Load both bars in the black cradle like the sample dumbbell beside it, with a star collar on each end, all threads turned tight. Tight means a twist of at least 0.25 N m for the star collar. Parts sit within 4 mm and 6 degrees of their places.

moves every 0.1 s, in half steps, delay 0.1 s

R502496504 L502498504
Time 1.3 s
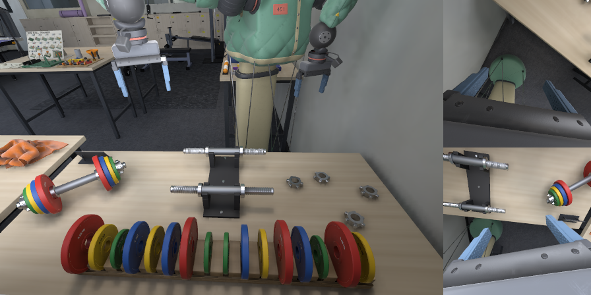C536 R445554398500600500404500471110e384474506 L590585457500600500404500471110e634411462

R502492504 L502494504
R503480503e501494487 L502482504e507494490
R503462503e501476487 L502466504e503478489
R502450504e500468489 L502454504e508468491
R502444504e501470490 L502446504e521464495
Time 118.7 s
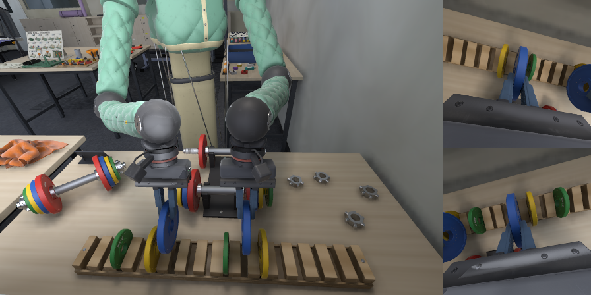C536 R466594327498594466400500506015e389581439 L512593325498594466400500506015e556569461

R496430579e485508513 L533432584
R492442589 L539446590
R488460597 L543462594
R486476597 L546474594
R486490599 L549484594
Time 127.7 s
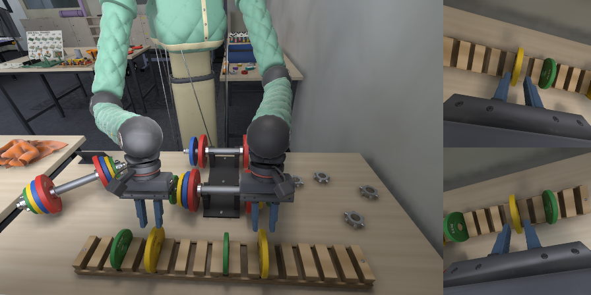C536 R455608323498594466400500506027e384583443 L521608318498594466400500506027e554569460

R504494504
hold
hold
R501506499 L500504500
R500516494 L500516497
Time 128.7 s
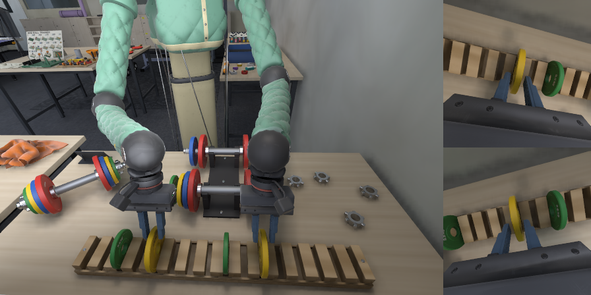C536 R455616320498594466400500506027e386583443 L521617316498594466400500506027e552568459

hold
R500496503500500500473 L502496504500500500473
hold
hold
hold
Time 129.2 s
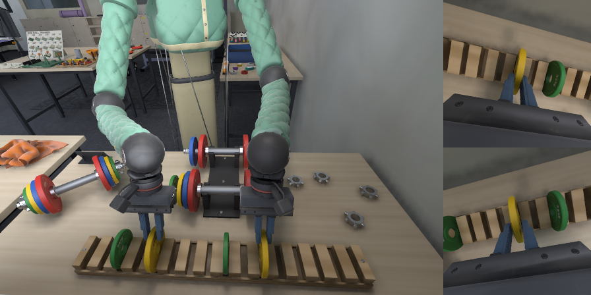C536 R455617320498594466400500506013e386583443 L521616316498594466400500506013e552568459

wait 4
R502484504 L500484503
R502470507 L500472506
R502450510 L502450510
R502440513 L503440514
R502444513 L502444513
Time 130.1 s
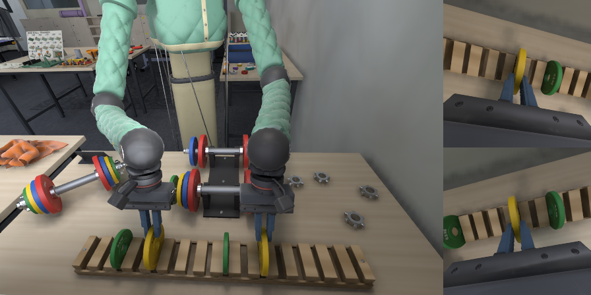C536 R455611321498594467400500506013e385582442 L521611317498594467400500506013e554568460

R503462508 L503462508
R502480504 L503480503
L501490501
R501494501
hold
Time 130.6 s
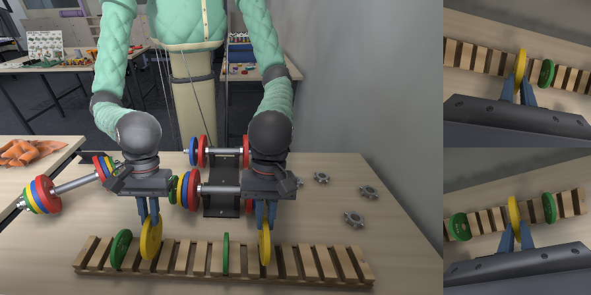C536 R455605322498594466400500506013e384582442 L521605318498594466400500506013e554568459

hold
R500482514497500500500 L503480511497500500500e501488487
R498476526 L503464517e507488493
R494480550 L507442534e514494500
R488490574 L508428552e523504511
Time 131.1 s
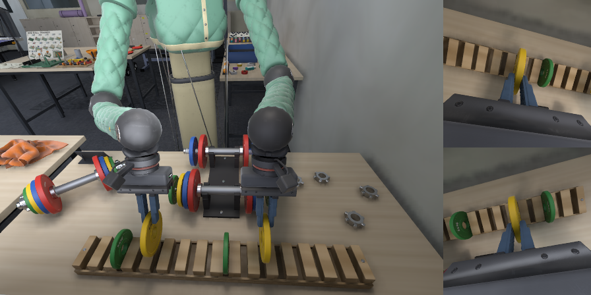C536 R455603325498594466400500506013e382583445 L521601320498594466400500506013e558568462

R484500592 L519428570
R481506598e462524552 L525436584
R483510599e460522556 L529454594
R481512604e462522560 L532468600
R484512601 L534482601
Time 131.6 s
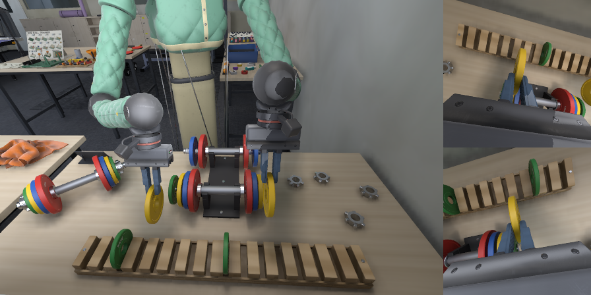C536 R450606350498594465400500506013e369591462 L527586342498594466400500506013e570576476

R484512601 L537490604
R486510599 L537498604
R488510602 L538506602
R491510605 L539512604
R496508603e472508562 L538514602
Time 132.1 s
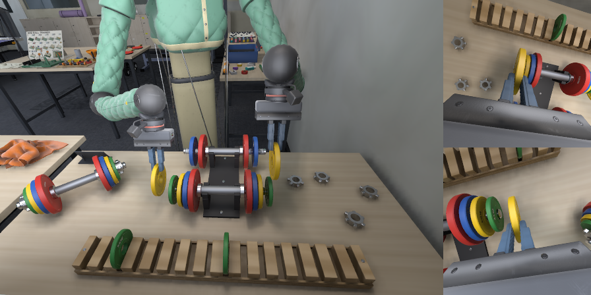C536 R446610378498594466400500506013e359596483 L536586370498594465400500506013e583584499

R503508602e477508556 L537520601
R510510603e484510557 L535526602
R518506597 L529534597
R526504591 L526544594
R532502574 L518556586
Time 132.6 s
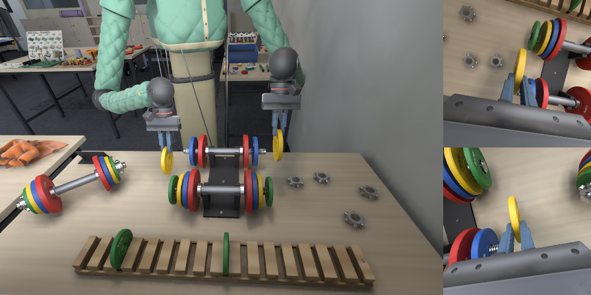C536 R448613405498594465400500506013e354598500 L545595397498594465400500506013e593588527

R531498554 L508562573
R522496535 L497564552
R515496519 L489554529
R507496510 L488538513
R502494504 L489520506
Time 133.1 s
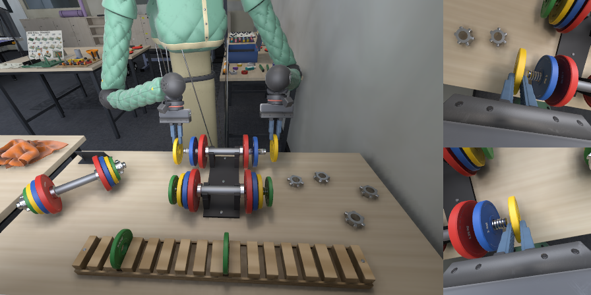C536 R455614416498594466400500506013e357600504 L546612411498594466400500506013e594590543

L494504503
hold
hold
hold
L497492503
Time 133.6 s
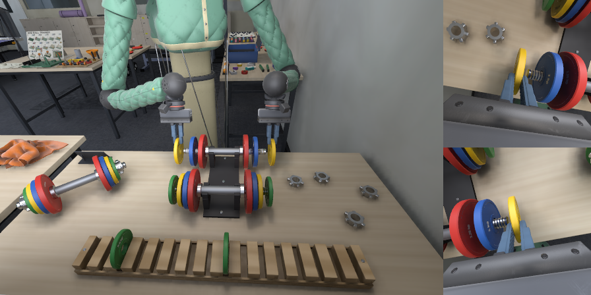C536 R455614416498594466400500506013e357600504 L545614411498594466400500506013e593591544

hold
R497494500 L496492502
R494496500 L494492500
hold
hold
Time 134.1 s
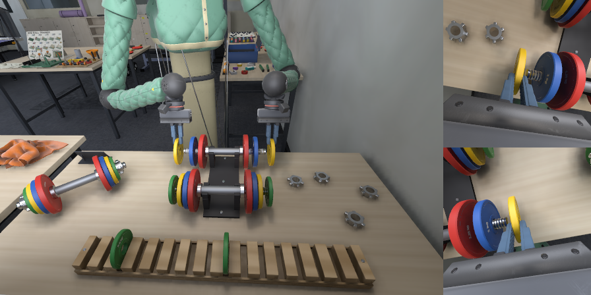C536 R454615416498594466400500506013e357600504 L545614411498594466400500506013e593591543

R500492503 L497492503
R506490503 L492492503
R513490501 L486492503
R516492501 L483492503
R516492501 L483492503
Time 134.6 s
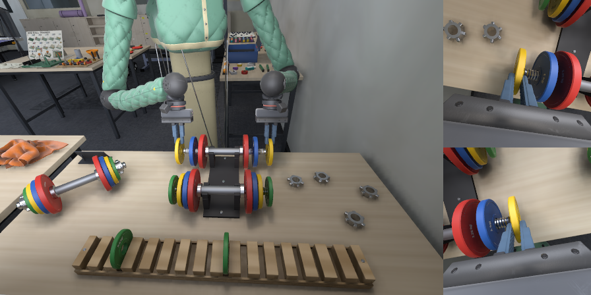C536 R457614416498594466400500506013e359601504 L542614411498594466400500506013e592592543

R516492501 L483492503
R513492501 L486492503
L489492503
hold
R499494501
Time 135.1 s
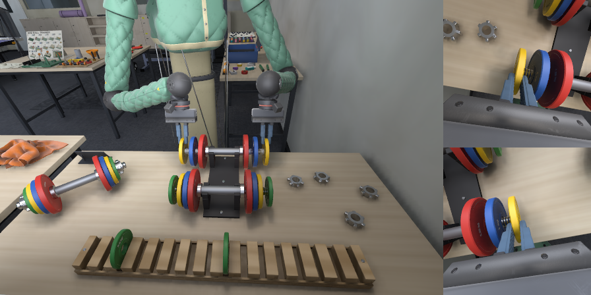C536 R460614416498594466400500506013e362602503 L539614411498594466400500506013e590592542

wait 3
L501494501
hold
L500492503
hold
hold
R507492501 L490492502
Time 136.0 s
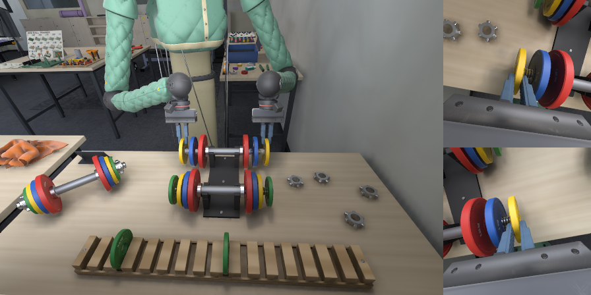C536 R460614416498594466400500506013e362602503 L540614411498594466400500506013e590592542

R517492502 L480492503
R526494502 L472492504
R528494502 L469494504
R524492501e522502482 L475494503
R517496500499498499510e514500483 L480498503500500500510
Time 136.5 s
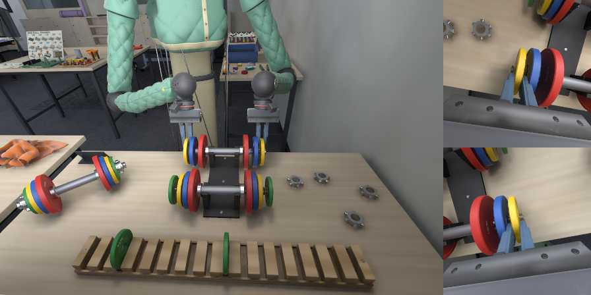C536 R465614416497594466400499506013e368603500 L534614411498594466400500506013e587594541

R508496500499498499505 L487498502500500500505
hold
R499498501
hold
hold
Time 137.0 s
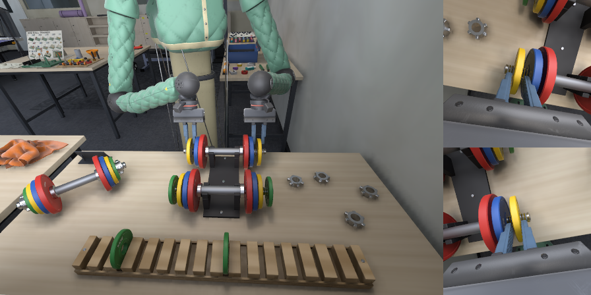C536 R467614415498594465400500506018e368603500 L532614412498594466400500506023e586594540

hold
hold
hold
hold
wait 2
R499486499 L499486499
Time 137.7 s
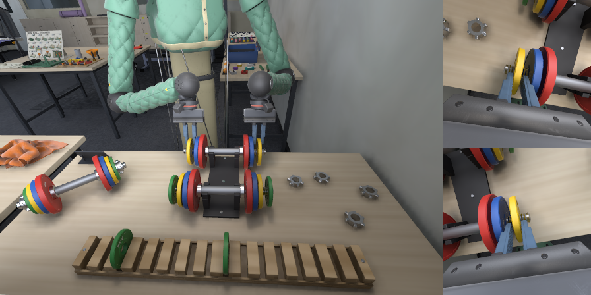C536 R467614415498594465400500506018e368603500 L532614412498594466400500506018e586594540

R498472493 L498470493
R497458486 L497452483
R495452476500502500507 L492438473500500500507
R488460458 L482442452
R477476440 L470452433
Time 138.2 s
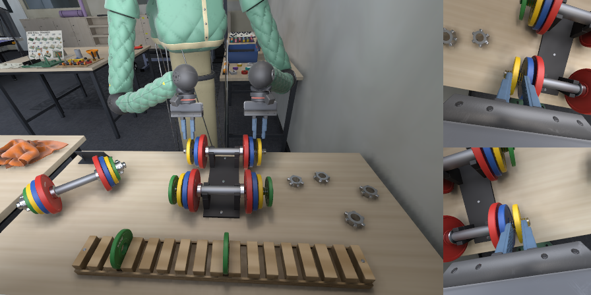C536 R466604409498594465400500506025e371603493 L531602405498594466400500506025e584594529

R468492420 L458470419
R462504412e489482448 L455484413
R462506409 L454492412
R461506408 L454494409
R462504406 L455496411
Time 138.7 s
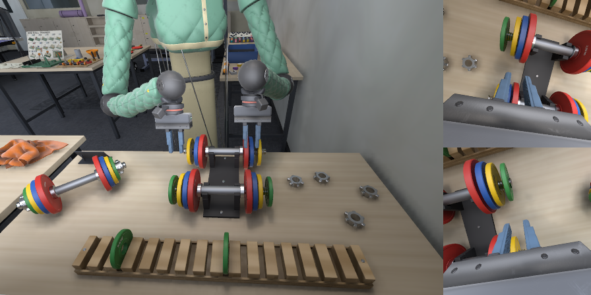C536 R456606382498594466400500506025e368598481 L518599378498594466400500506025e572592505

R464504408 L458498411
R465506409 L459502409
R467506410 L462504409
R464506408 L464506408
R464504410 L467510410
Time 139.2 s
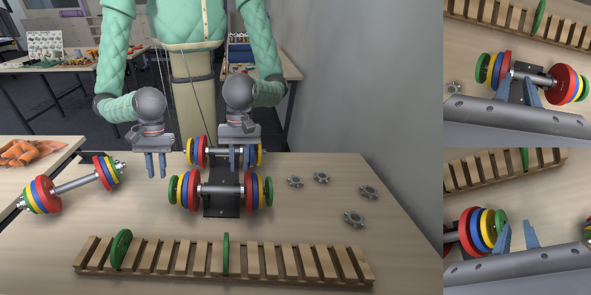C536 R446608358498594466400500506025e368593468 L507600354498594466400500506025e558585483

R467504410e504472440 L471516412
R467504410 L475520410
R467504413 L481524413
R470504419 L484524418
R473500430 L488524431
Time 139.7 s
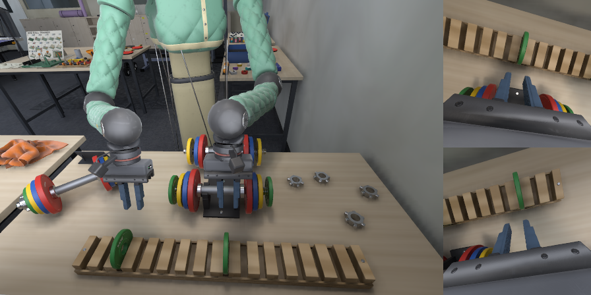C536 R437611333498594466400500506025e368586455 L500607329498594466400500506025e546575465

R479500447 L494522448
R486498465 L499516469
R494496480 L501508482
R498496493
hold
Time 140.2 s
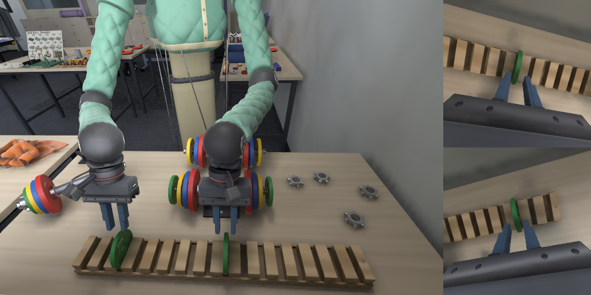C536 R433612323498594465400500506025e370584450 L499611319498594466400500506025e541570459

hold
L501498501
L501498501
hold
R503494503 L503496503
L504496504
